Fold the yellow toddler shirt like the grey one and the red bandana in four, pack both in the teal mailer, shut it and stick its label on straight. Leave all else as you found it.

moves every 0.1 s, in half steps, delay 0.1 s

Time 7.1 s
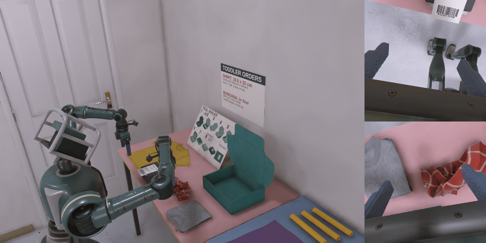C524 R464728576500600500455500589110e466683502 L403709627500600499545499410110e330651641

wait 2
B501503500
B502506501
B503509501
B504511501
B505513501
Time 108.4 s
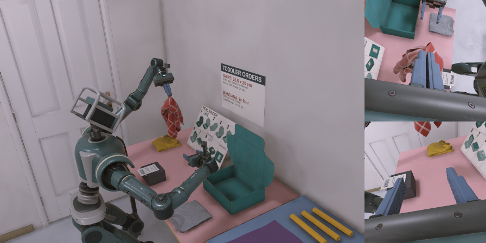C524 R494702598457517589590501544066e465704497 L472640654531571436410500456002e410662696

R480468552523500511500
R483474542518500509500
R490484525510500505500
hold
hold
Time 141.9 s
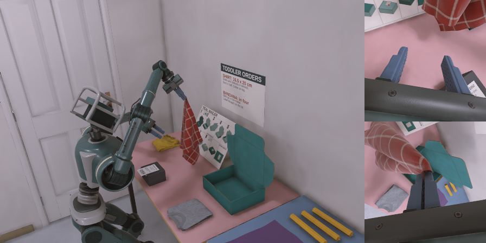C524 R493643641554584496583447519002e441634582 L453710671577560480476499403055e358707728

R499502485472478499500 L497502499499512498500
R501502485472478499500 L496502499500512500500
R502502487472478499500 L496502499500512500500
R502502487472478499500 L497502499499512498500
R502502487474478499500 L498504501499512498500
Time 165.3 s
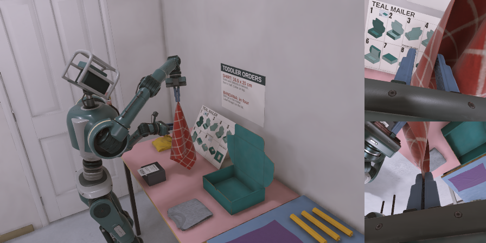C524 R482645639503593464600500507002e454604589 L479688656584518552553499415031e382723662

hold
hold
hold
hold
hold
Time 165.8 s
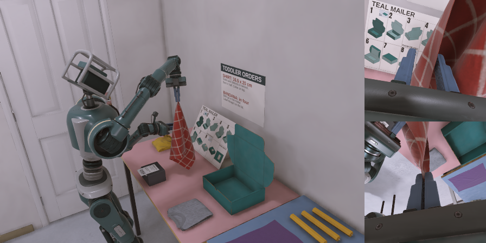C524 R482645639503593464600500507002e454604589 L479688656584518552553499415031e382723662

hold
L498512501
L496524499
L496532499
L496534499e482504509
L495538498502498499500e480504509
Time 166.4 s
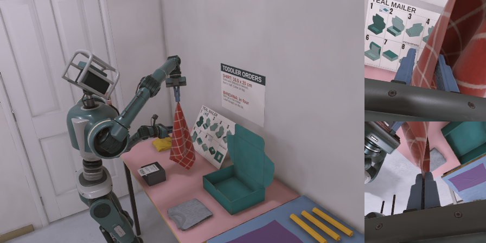C524 R482645639503593464600500507002e454604589 L478695656584518552553499415031e378724663

L496538499
L496540499
L493540498
L493540498502498499500
L495540498
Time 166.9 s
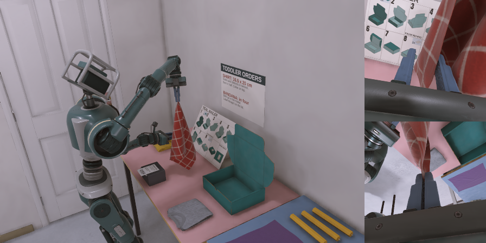C524 R482645639503593464600500507002e454604589 L476705656583516553554500416031e372726664

L495538498501498497500
L493536498501496497500
L495532498
L497526497501498497500e493500505
L497516499
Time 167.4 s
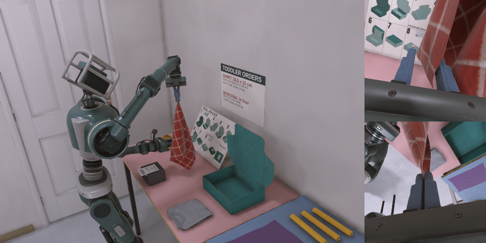C524 R482645639503593464600500507002e454604589 L475715655582514556556500417031e368726664

hold
hold
hold
hold
hold
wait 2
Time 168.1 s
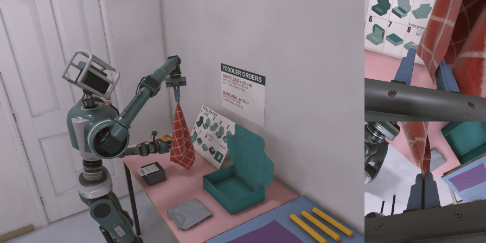C524 R482645639503593464600500507002e454604589 L475715655582513556556500417031e368726664

hold
L500500500500500500494
hold
L497498499500500500486
L497498497
L497500497500500500492
L497498497
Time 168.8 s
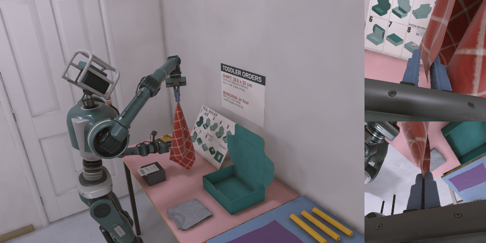C524 R482645639503593464600500507002e454604589 L474715655582513556556500417008e368726664

L497498497500500500492
hold
L499500498
L499498498
hold
hold
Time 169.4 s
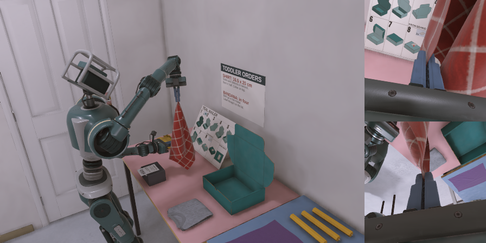C524 R482645639503593464600500507002e454604589 L474714654582513556556500417002e367727663

hold
hold
hold
hold
hold
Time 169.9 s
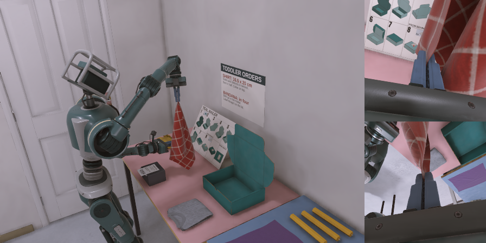C524 R482645639503593464600500507002e454604589 L474714654582514556556500417002e367727663

hold
hold
R501500497500498500500 L496498506499506504500
R501500496 L494492513498510507500
R501500496503498501500 L493490515497512510500
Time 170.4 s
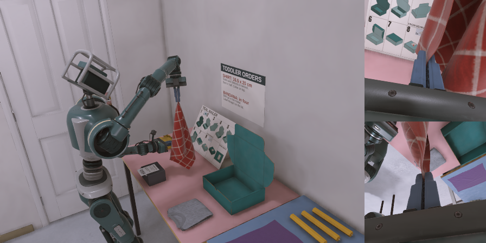C524 R483645639503593464600500508002e454604588 L473714655584516552553501415002e366726666

R501500496503498501500 L493488515499514509500
R502500495503496501500 L493488517499514509500
R502500495 L491488518497514510500
R502502493503498501500 L490486519497516510500
R502504493504496501500 L491486516497518510500
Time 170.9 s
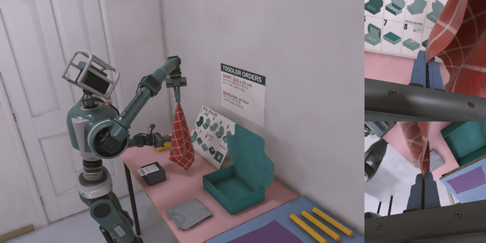C524 R483646637503594467599501511002e456602585 L471711660588525540541503409002e363724676

R502502493 L491486518498518511500
R502502493502498499500 L491486518498516511500
R502504493503496501500 L490486519498518511500
R501506491503496501500 L490484519498518511500
R501506491503496501500 L491484516498518511500
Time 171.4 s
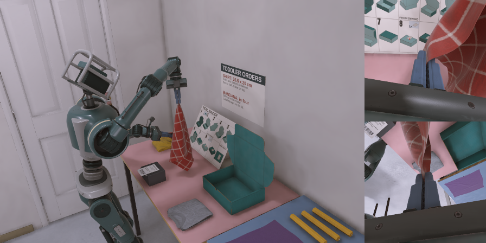C524 R483647635504595469599500514002e457601581 L468707665590535524524504403002e360718689

R501506491504496501500 L491484516498520511500
R503506490504496501500 L491484516498520513500
R502506489503496501500 L491482516496520514500
R500506489503496501500 L491484516496520514500
R502508489503496501500 L490484514496520514500
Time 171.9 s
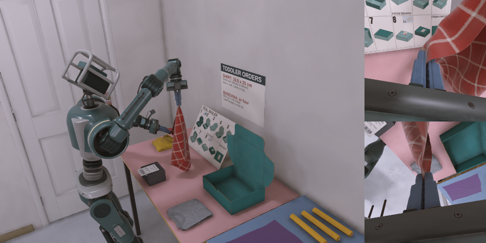C524 R484649632504596473598501518002e459600575 L465702670588546507505504400002e359707704

R502508489503496501500 L491482512496520514500
R502508489504496501500e502492480 L493482511496520514500
R502508489504496501500 L493482511496520514500
R502508487503496501500 L491482512498522513500
R502510489504494501500 L493482511503524516500
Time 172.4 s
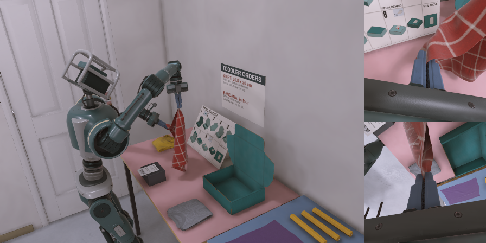C524 R484651629505597476598501522002e460598570 L463697673581557489486501401002e359695714

R502512489504494501500 L494482508509524518500
R502512487505494502500 L492482507513524519500
R501514485505494502500 L492482507513526519500
R501516485505494502500 L492482507513526519500
R504516486505494502500 L492482507513524519500
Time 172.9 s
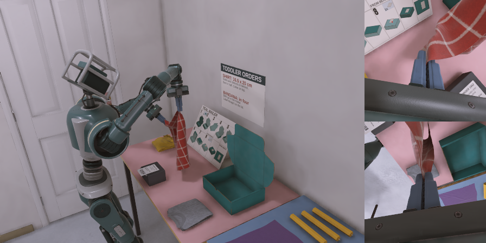C524 R485655625505598481596501528002e463598563 L461692675566572478462507408002e365685720

R502518487505494502500 L492480507512524517500
R501520485504494501500 L491480505512524517500
R503520484504494501500 L491480503512524517500
R503520484505494502500 L491480505512524517500
R503522484505494502500 L493482505512524517500
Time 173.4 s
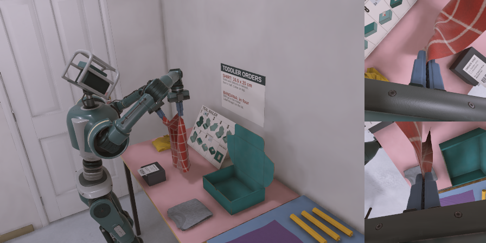C524 R485660622504599485594501533002e465600557 L459687676550583474443509419002e373679721

R501522485504494501500 L492482503512522517500
R501524485503494501500 L492482501512522517500
R501524485503494503500 L491482503512520515500
R501522485505494502500 L492484503512520515500e529470498
R501522485504494501500 L494484502512520515500e527464499
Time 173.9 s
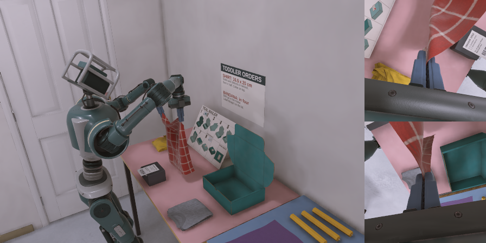C524 R486667617503599490592501539002e468603549 L457681677529593476424508435002e384671721

R501522485503496501500 L494482500509520514500e523458500
R499522485503496501500 L494484500509518514500e518454502
R502522487504496501500 L494486500509518514500e517456500
R502520487504494501500 L493484498508518512500e518456498
R500520487 L495486498508516512500e513456500
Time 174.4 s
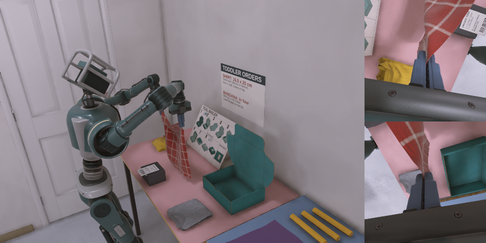C524 R486673613503600494590500543002e470605543 L455677677513597481413502450002e390659721

R500518489503496501500e502504487 L495488498508514510500e512462498
L498492501e508478497
R501502497
L498500501500500500500
hold
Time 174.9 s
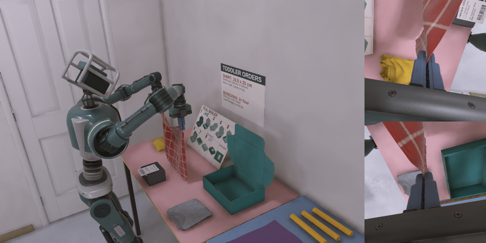C524 R486675612502600495590500544002e470606542 L454675677508598484410500456002e391653720

L500500500
hold
hold
hold
hold
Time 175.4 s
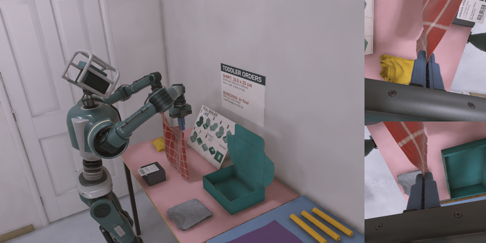C524 R486675612502600495590500544002e470606542 L454675677508598484410500456002e391654720

hold
hold
hold
hold
hold
hold
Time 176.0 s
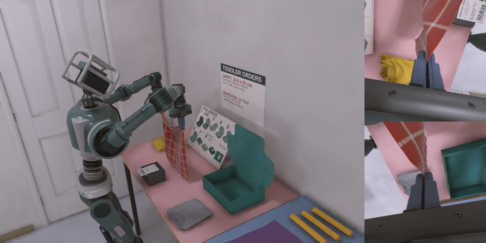C524 R486675612502600495590500544002e470606542 L454675677508598484410500456002e391654720

hold
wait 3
R490502495503500501500 L488504502e486490507
R480504492 L477506502503500501500e473482514
R481506494503500503500 L475506502e478484510
R486510496505500502500 L480508505503502503500e482492509
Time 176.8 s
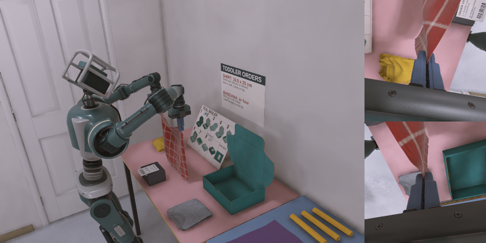C524 R483676611502600496590500544002e470606539 L451676677507599486410500456002e387651722

R493514498505500502500 L489512506e487490505
R497514497503500503500 L493514505e489492504
R502514499 L499516503501500502500e496498501
R506518504499500504500 L506518504499500504500
R513522508 L515520507499500504500
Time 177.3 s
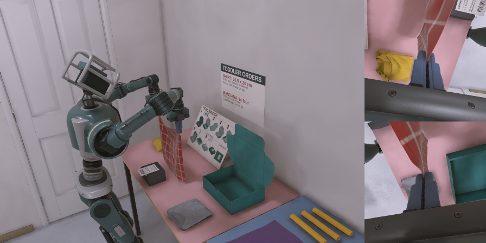C524 R482679610499600500590501544002e472608538 L449680678505599487410499456002e385650723

R520526510498500505500 L521526512499500504500
R525526510 L523526511498500505500
R526526512499500503500 L524526513
R524524513499500503500 L526526512499500503500
R524524513 L526526512
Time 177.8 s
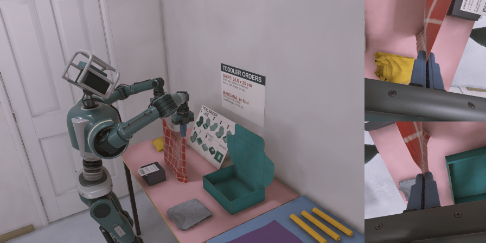C524 R488686613495600498590505543002e475613544 L455687682501599485410494456002e389653721

R526526512 L526526512
R527526512 L526524514500500500500
R528526513499498503500 L528524513
R531526515 L528526513498500501500
R529526515e507516527 L528528513
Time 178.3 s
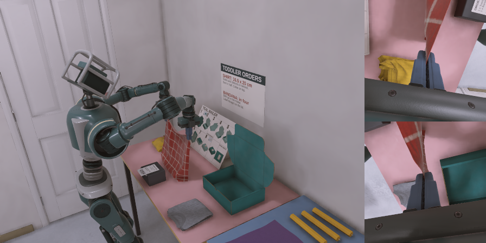C524 R495694617493600497589508544002e478619550 L462694685500599485410493456002e393656719

R528526513500500500500e507514525 L529526515501500502500
R528526513 L529524515501500502500
R530526513 L528526513
R528524513500500500500 L527526512
R526522514 L526524512
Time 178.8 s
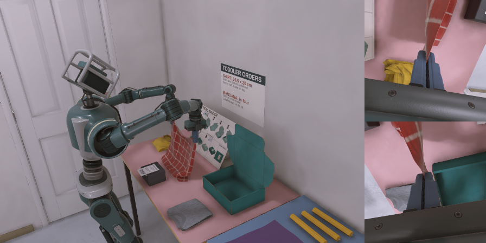C524 R503701620493600497589508544002e480624556 L470701689498599484410491456002e399658716

R524524513501500497500 L526522512502500495500
R526524512502500495500 L524522513504500492500
R525524510504500492500 L524524513
R523522511504500492500 L523524511502500495500
R523524511504500492500 L525524510504500492500
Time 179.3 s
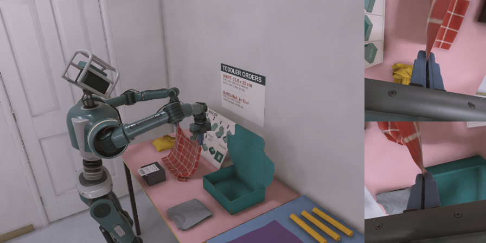C524 R510707624497600499590504544002e481629560 L477708692502599486410496456002e402660713

R523522511504500492500 L524522513504500492500
R523522511504500494500 L523522511504502492500
R523522511504500494500 L523522511504502492500
R523522511504500492500 L523522511504500494500
R523522511502500493500 L521522512504500494500
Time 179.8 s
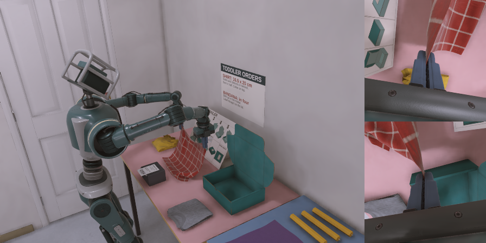C524 R516713627502600502590498544002e482633563 L483713695508599489410503457002e403662712

R521522512502500493500 L520522510502500493500
R519520510502500493500 L520520510502500493500
R513510506 L513512506
R504504501502498499500
hold
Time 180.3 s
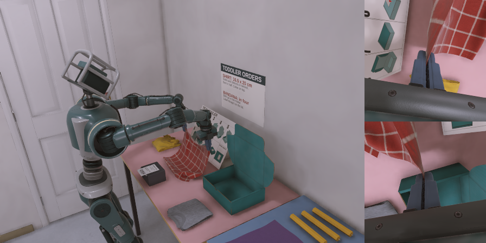C524 R521718629507600503590492544002e482637566 L488719697513599491410508457002e405665710

L500498500
hold
hold
hold
hold
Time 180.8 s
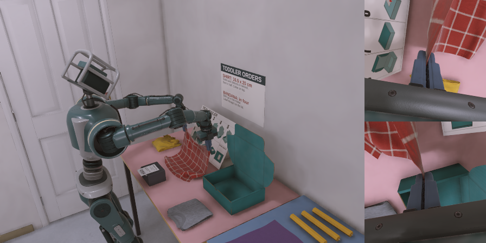C524 R521718629507600504589492544002e482637565 L488718698513599491410508457002e405665710

hold
hold
hold
R500498500
R501492502 L499492503
R499482504 L499482504
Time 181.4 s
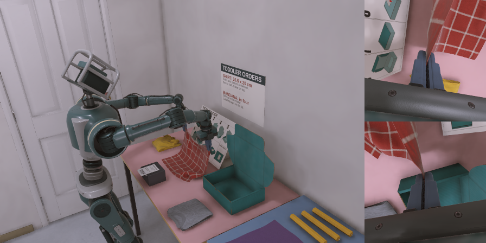C524 R521717629507600504589492544002e482637565 L488718698513599491410508457002e405664710

R500476506 L499476504
R500474506 L498474505
R500472506 L498472507
R500470506 L499470509
R500470506499502498500 L498472507
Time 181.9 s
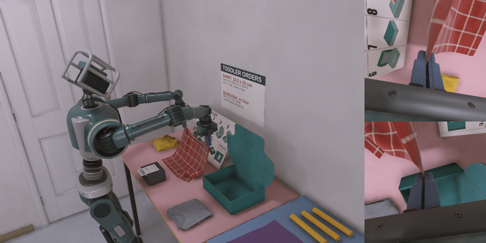C524 R521711631507600504589492544002e481634566 L488711699513599491410508457002e405662711

R500470506 L498472507501500497500
R499472504 L498472507
R499474504 L498472507
R500476506 L499476504
R500478506 L499480504
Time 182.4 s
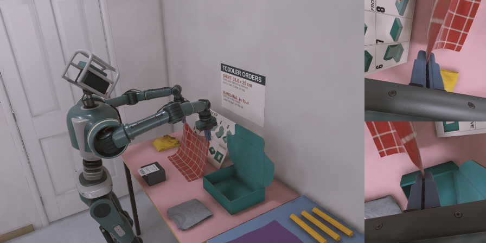C524 R521703632508600504590491543002e480630567 L487703701514599491410509457002e404658712

L499488503
R500496500
hold
hold
hold
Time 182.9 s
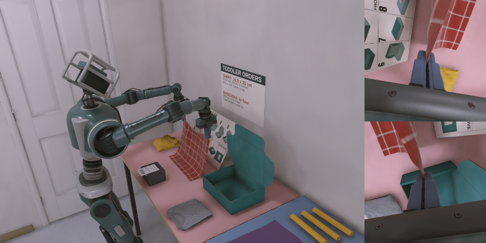C524 R521701633508600504590491543002e480629567 L487701701514599491410509457002e404657712

hold
R506512506 L506510506501498502500
R514522510499500503500 L515520512
R517528513 L518526515501500504500
R515528514499498503500 L516528516503500503500
